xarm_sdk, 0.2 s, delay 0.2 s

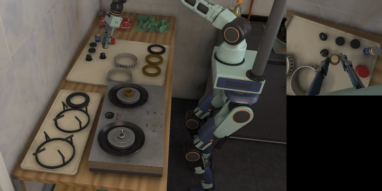R 716 -233 874, 27 19 -95, 58 -81 1, 41. Base. Camera 302 1352 1785, 8 -78 -62, -99 -14 5
arm.set_servo_cartesian([716.1, -232.8, 874.2, 179.7, -19.0, 35.9])
arm.set_gripper_position(250)
base.move(0.0, 0.0, 0.0)

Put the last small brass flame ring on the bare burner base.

arm.set_servo_cartesian([696.0, -174.4, 905.7, 179.8, -19.0, 35.9])
arm.set_gripper_position(212)
base.move(-0.1, 0.0, 0.0)
